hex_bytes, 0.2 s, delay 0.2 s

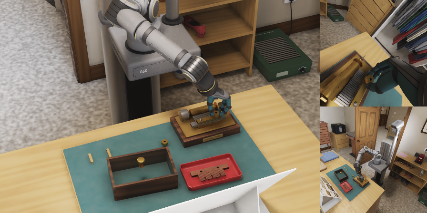R 143 1128 1294, -13 99 -4, 95 14 28, 16, tips 9 26 104, 20 54 105, 6 54 105. Base. Camera 1221, -2 65 76, 100 3 0

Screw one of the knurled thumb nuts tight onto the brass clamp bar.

80C7F6804800870BE1FB18037E18047FF813805800800800800800800
